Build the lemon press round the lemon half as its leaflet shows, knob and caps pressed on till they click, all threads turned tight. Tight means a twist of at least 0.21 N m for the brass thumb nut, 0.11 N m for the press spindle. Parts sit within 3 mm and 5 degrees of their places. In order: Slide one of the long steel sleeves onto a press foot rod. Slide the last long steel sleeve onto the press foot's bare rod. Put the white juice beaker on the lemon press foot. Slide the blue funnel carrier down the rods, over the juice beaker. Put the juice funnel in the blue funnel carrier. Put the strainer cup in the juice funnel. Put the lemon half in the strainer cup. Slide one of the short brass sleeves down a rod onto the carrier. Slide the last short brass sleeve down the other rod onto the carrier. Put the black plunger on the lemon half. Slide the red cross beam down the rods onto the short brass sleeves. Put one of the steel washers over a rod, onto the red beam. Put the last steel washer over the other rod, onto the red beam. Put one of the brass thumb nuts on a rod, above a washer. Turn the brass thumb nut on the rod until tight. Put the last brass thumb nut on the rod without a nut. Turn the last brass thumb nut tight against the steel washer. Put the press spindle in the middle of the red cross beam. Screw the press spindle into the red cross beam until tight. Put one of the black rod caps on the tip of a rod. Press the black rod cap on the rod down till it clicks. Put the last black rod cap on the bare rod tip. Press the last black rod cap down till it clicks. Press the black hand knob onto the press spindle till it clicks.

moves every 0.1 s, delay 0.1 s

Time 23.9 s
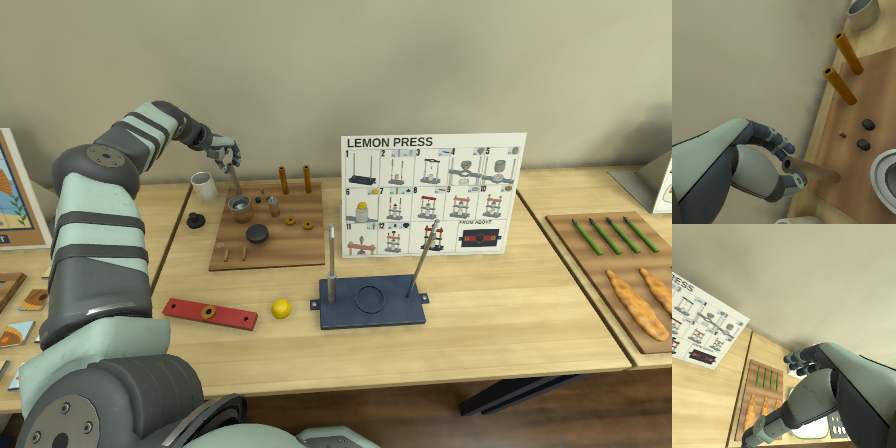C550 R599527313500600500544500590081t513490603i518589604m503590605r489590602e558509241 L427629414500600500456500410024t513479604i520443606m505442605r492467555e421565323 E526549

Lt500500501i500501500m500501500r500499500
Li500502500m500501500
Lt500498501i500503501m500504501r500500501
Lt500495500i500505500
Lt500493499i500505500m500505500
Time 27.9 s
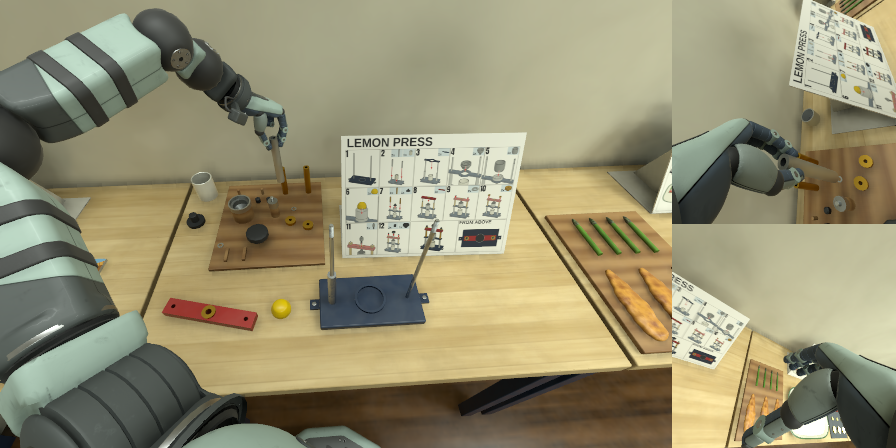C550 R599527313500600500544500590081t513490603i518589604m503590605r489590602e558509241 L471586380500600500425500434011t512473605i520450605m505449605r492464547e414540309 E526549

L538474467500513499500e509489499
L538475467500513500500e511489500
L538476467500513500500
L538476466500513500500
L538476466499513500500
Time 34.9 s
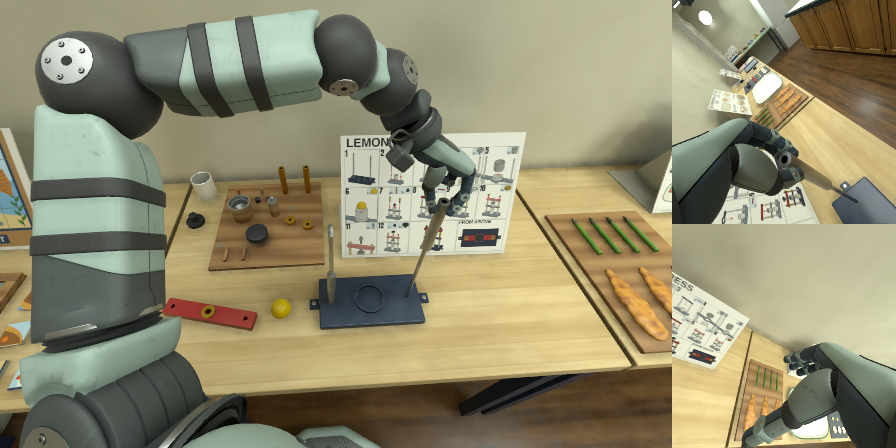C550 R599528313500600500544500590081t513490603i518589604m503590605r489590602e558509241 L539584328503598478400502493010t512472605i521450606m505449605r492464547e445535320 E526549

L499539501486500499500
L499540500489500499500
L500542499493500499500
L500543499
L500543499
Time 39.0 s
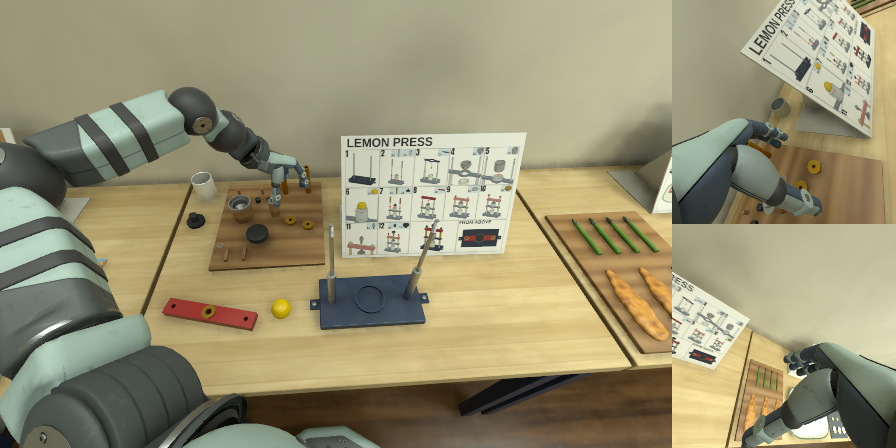C550 R599527313500600500544500590081t513490603i518589604m503590605r489590602e558509241 L467614377512598483449491414074t512504605i520417605m506417605r492466555e407557312 E526549

L456500524502483504500
L456500525503483504500
L455501525503484504500
L456502524503484504500e502503503
L456504524502483505500e504504504
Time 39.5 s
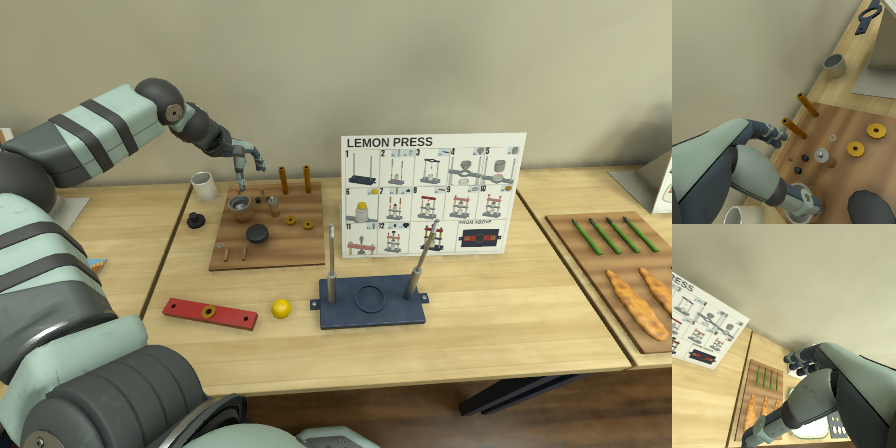C550 R599527313500600500544500590081t513490603i518589604m503590605r489590602e559509241 L444615390510599490476492403074t512504605i520417605m506417605r492466555e405558311 E526549

L456505525502483505500
L457506525503483504500
L458508524503483504500
L457510523503484504500
L457510524503484505500
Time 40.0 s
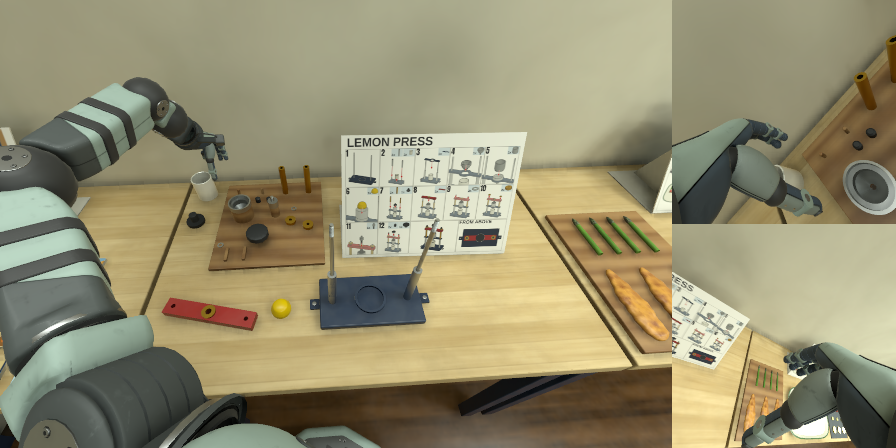C550 R599527313500600500544500590081t513490603i518589604m503590605r489590602e559509241 L417620407505600496512496401074t512504605i520417605m506417605r492466555e410559316 E526549

L459511524503484504500
L462514522503485504500
L470516516502488503500
L486515508501494502500
L497512501
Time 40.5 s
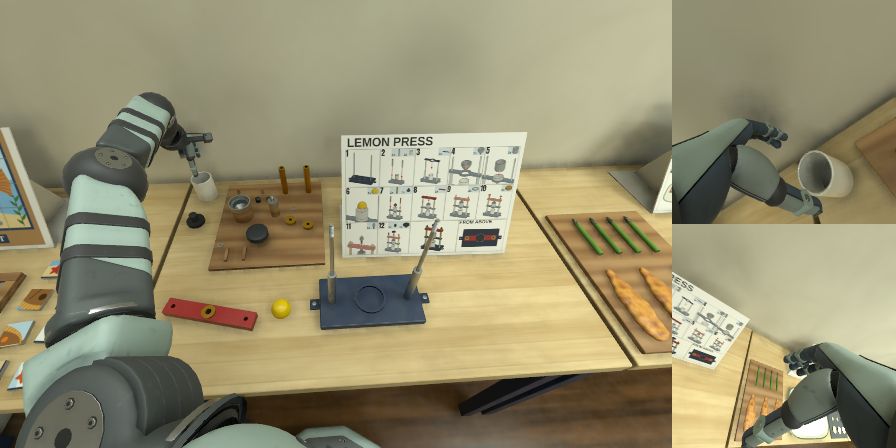C550 R599527312500600500544500590081t513490603i518589604m503590605r489590602e559509241 L402629416501600499532499405074t512504605i520417605m506417605r492466555e424568325 E526549

hold
L500500496501500500500
L501499497
hold
hold
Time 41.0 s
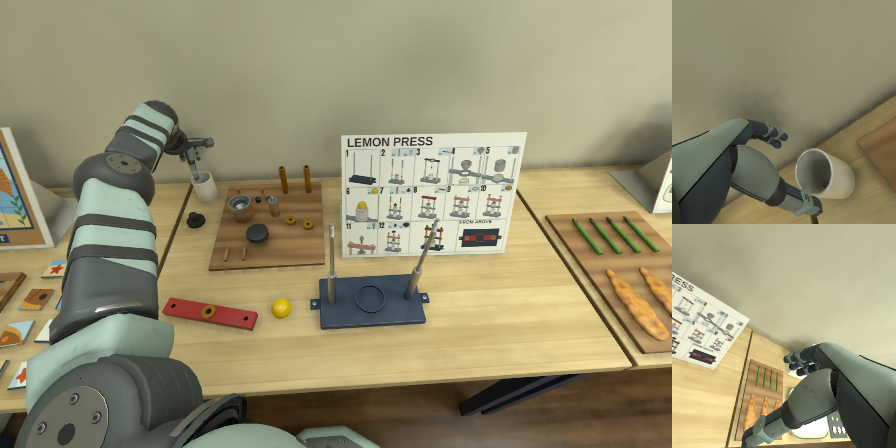C550 R599527313500600500544500590081t513490603i518589604m503590605r489590602e559509241 L402630416501600500532500405074t512504605i520417605m506417605r492466555e424569325 E526549

hold
L502499497
L503498497
hold
hold
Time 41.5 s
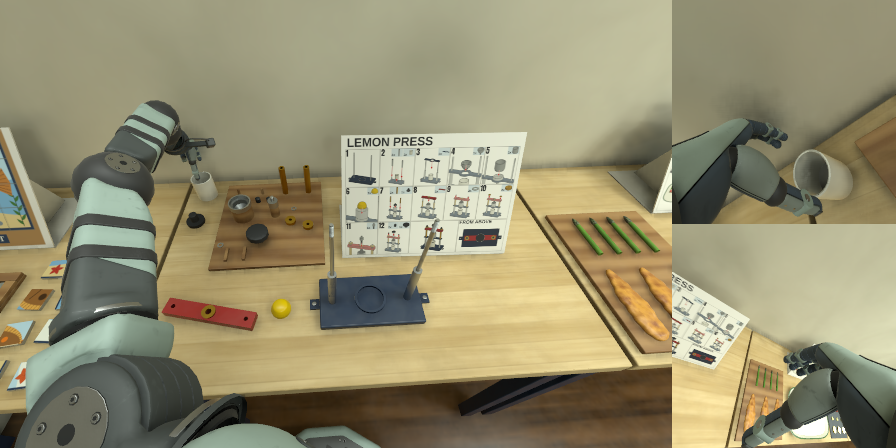C550 R599527312500600500544500590081t513490603i518589604m503590605r489590602e559509241 L402630416501600500532500405074t512504605i520417605m506417605r492466555e424568325 E526549

hold
L500506497
L499513497i500501500m500502500
L499519498t500496500i500504500m500504500
L500521498i499502500m500502500
L501519498t500501500
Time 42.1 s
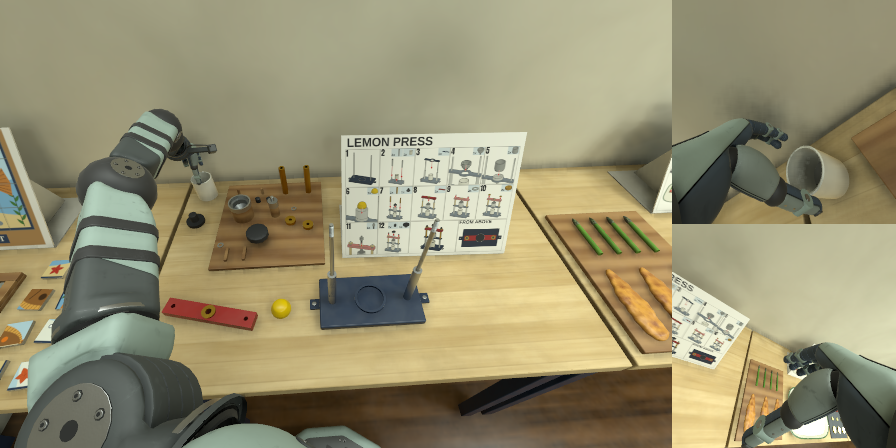C550 R599527313500600500544500590081t513490603i518589604m503590605r489590602e559509241 L402637416501600500532500405070t512502605i520419606m506420605r492466555e424573326 E526549

L501514498t500499500i500501500m500501500
L501507497t500498500i500502500m500503500
Lt500500499i500501500m500501500
Lt500501500i500499500
Lt500497500i500502500m500503500
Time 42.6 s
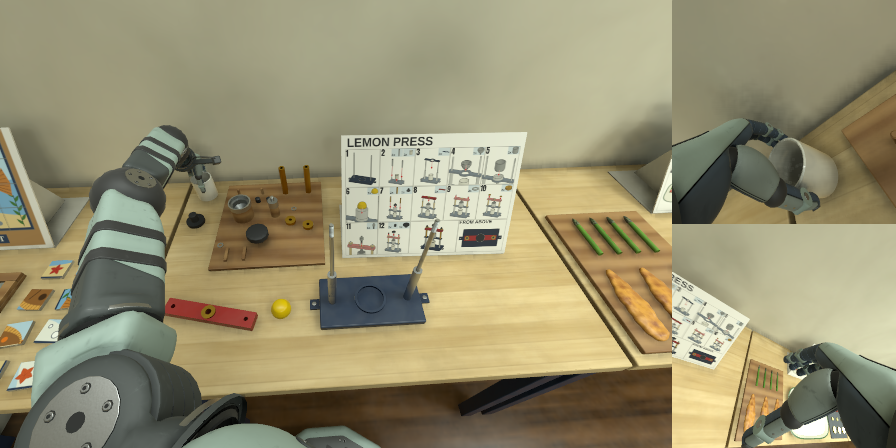C550 R599527312500600500544500590081t513490603i518589604m503590605r489590602e559509241 L402643416501600500532500405066t513500605i520421606m505422605r492466555e424576326 E526549

L501498498500500501500t500499500i500501500m500502500
Lt500496500i500504500m500505500
Lt500497500i500504500m500505500
Lt500496500i500504500m500505500
Lt500496500i500504500m500505500
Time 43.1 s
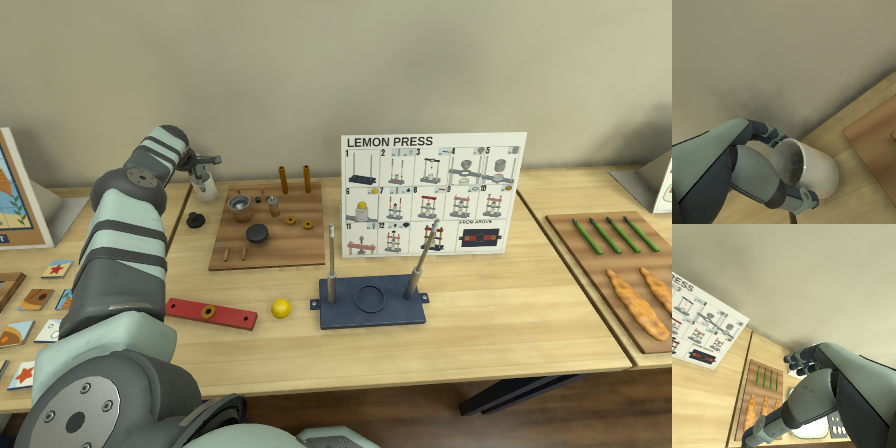C550 R599527313500600500544500590081t513490603i518589604m503590605r489590602e559509241 L402643416500600500532500405059t513497605i520425606m505427605r492466555e424576326 E526549

Li500504500m500505500
Lt500502500i500504500m500505500
Li500504500m500499500
Li500504500m500499500
Li500505500
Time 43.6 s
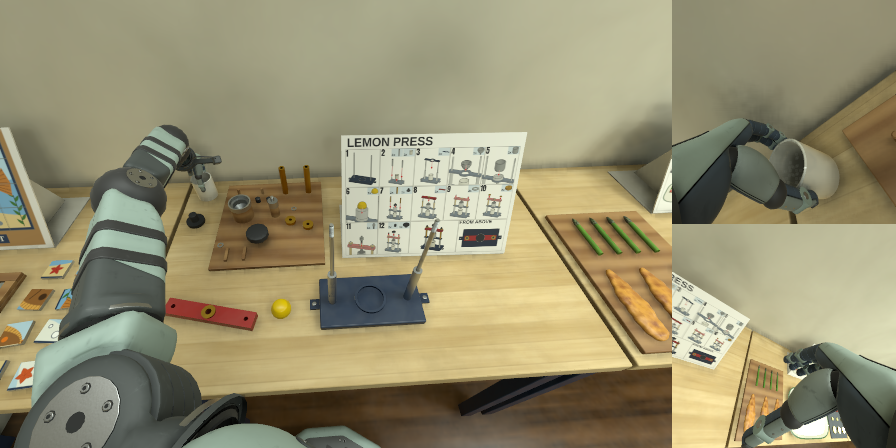C550 R599527313500600500544500590081t513490603i518589604m503590605r489590602e559509241 L402643416500600500532500405056t513498605i520430606m505429605r492466555e425576326 E526549

Li500500499m500501500
Lt500495500i500501499m500503499
Lt500490500i500503500m500505499r500500498
Lt501488500i500505500m500506499
Lr500500497
Lt501488500i499507500m500507500
Lr500500498
Lm500507499r500500498
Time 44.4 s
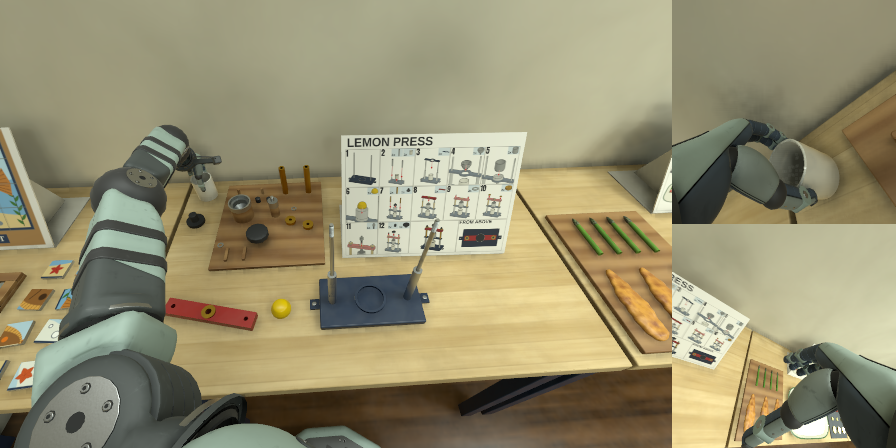C550 R599527313500600500544500590081t513490603i518589604m503590605r489590602e559509241 L402642416500600500532500405052t513496605i520432606m505432606r492466552e424576326 E526549

Lr500500498
hold
L500499497m500506499r500500498
hold
L500498496
Lt500487500r500499498
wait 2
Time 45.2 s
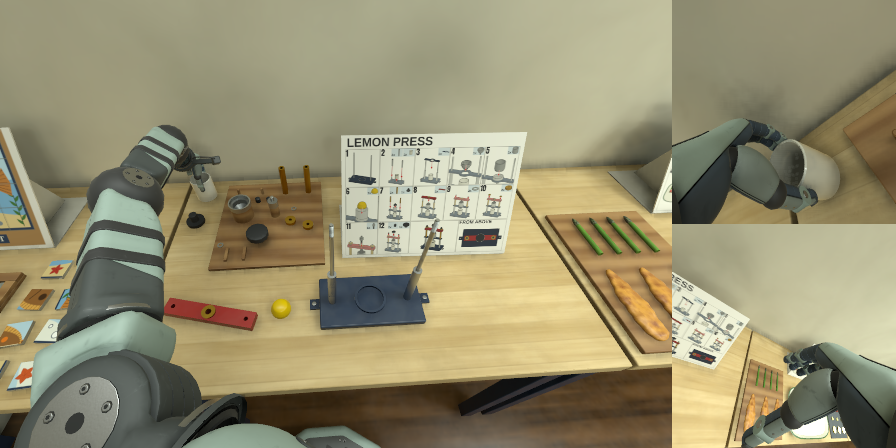C550 R599527312500600500544500590081t513490603i518589604m503590605r489590602e559509241 L401642416500600500533500405052t513496605i520432606m505432605r492466548e424575326 E526549

L502492498
L503483497500501500500r500499499
L507469494500504500500
L512458491500506500500
L515452489500508500500
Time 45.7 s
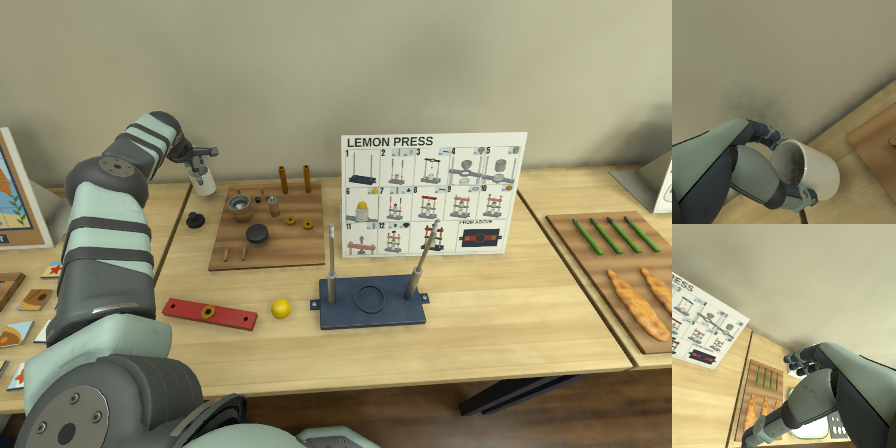C550 R599527312500600500544500590081t513490603i518589604m503590605r489590602e559509241 L405628414500600500526500403052t513496605i520432606m505432605r492465547e419566323 E526549

L517450488500509500500
L518450488500509499500
L520451488500510499500
L524455485499510500500
L529459481499509500500
